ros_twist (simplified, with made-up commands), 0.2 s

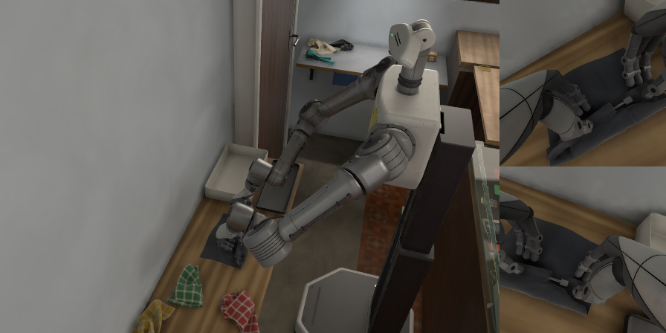R 532 71 25, -33 34 -88, 94 0 -35, 17, tips 16 34 135, 25 67 135, 7 67 136, -11 66 131. L 530 187 23, -34 -18 -92, -94 0 34, 17, tips 16 -33 134, 25 -67 136, 7 -66 135, -11 -68 132. Base. Camera 178 1222 1371, 21 -72 -66, -96 -29 1

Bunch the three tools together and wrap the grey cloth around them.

right_twist: {linear: {x: 0.005, y: 0.000, z: 0.002}, angular: {x: 0.00, y: 0.00, z: 0.00}}
right_gripper: {position: 0.017}
right_thumb: {thumb_x: 0.000, thumb_y: 0.000, thumb_z: 0.000}
right_index: {index_x: 0.000, index_y: 0.000, index_z: 0.000}
right_middle: {middle_x: 0.000, middle_y: 0.000, middle_z: 0.000}
right_ring: {ring_x: 0.000, ring_y: 0.000, ring_z: 0.000}
left_twist: {linear: {x: 0.005, y: 0.000, z: 0.000}, angular: {x: 0.00, y: 0.00, z: 0.00}}
left_gripper: {position: 0.018}
left_thumb: {thumb_x: 0.000, thumb_y: 0.000, thumb_z: 0.000}
left_index: {index_x: 0.000, index_y: 0.000, index_z: 0.000}
left_middle: {middle_x: 0.000, middle_y: 0.000, middle_z: 0.000}
left_ring: {ring_x: 0.000, ring_y: 0.000, ring_z: 0.000}
cmd_vel: {linear: {x: 0.000, y: 0.000}, angular: {z: 0.00}}
